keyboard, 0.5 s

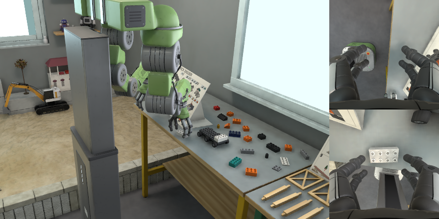R 97 764 1454, 0 100 0, 65 0 -76, 79, tips 18 -47 147, 18 48 147, -18 48 147, -18 -48 147. L -93 719 1693, 0 100 0, 86 0 50, 72, tips 18 44 147, 18 -44 146, -18 -43 147, -18 43 147. Base. Camera 798, 1 40 92, 100 -2 0

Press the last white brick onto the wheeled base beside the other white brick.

R> f12 x22 thumb 0 1 0 index 0 -3 0 middle 0 -18 0 ring 0 18 0 L> x1
